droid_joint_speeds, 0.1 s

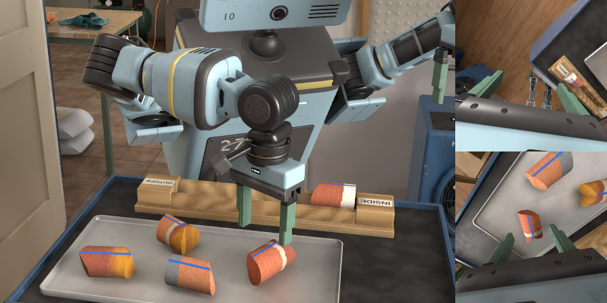R joints 153 23 -119 71 -57 88 102, 596 -180 95, -1 0 -100, -88 -47 1, 73. L joints 161 34 -101 76 -59 111 -136, 512 234 247, -1 0 -100, 0 -100 0, 110. Torso joints 370. Base. Camera 1418 -517 614, -87 29 -40, 32 95 0

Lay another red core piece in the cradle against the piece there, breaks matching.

[0.00, -0.01, 0.00, -0.01, 0.00, 0.00, -0.01, 0.34, 0.00, 0.00, 0.00, 0.00, 0.00, 0.00, 0.00, 0.00, 0.000, 0.000, 0.000, 0.00]
